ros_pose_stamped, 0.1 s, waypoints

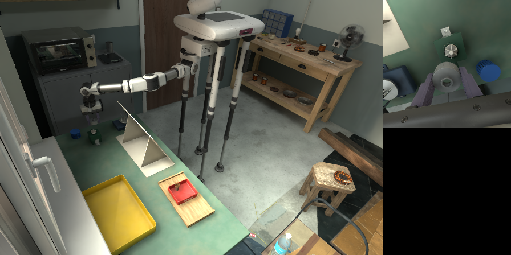R 902 -110 130, -1 0 -100, 99 -14 -1, 46. Base. Camera 1295 1166 1039, -56 -57 -59, -75 65 9
pose: {position: {x: 0.9023, y: -0.1098, z: 0.1297}, orientation: {x: -0.757, y: -0.654, z: 0.005, w: 0.004}}
gripper: {position: 0.0460}
base: {forward: 0.0000, left: 0.0000, turn_left: 0.000}

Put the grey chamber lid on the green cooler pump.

pose: {position: {x: 0.9181, y: -0.0838, z: 0.1247}, orientation: {x: -0.488, y: -0.873, z: -0.001, w: 0.003}}
gripper: {position: 0.0346}
